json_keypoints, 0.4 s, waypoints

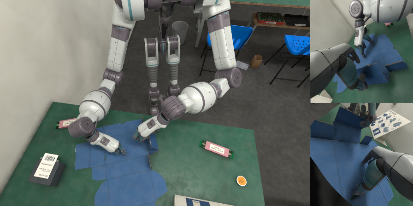R 630 -399 21, 1 0 -100, 62 78 0, 71, tips 21 -4 153, 21 119 155, 9 54 86. L 620 -208 113, 9 -7 -99, -32 94 -10, 28, tips 24 -25 133, 24 -92 135, 8 -55 93. Base. Camera 897 -195 930, -50 6 -86, 15 99 -2
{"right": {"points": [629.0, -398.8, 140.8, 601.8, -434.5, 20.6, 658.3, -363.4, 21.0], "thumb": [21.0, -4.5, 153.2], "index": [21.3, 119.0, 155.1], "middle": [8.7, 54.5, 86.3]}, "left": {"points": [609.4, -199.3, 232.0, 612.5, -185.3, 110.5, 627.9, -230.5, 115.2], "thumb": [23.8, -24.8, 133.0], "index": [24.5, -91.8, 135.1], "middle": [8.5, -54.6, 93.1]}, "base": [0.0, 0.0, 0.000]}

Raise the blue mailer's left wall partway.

{"right": {"points": [629.3, -399.5, 123.8, 605.7, -429.2, 3.7, 653.2, -369.5, 3.8], "thumb": [21.0, 3.4, 153.9], "index": [21.3, 113.3, 155.6], "middle": [8.7, 55.6, 80.2]}, "left": {"points": [618.9, -255.5, 238.8, 616.2, -243.4, 117.0, 631.1, -289.0, 121.7], "thumb": [24.1, -25.3, 132.6], "index": [24.2, -91.9, 135.1], "middle": [8.2, -54.1, 92.5]}, "base": [-0.1, -0.1, 0.000]}
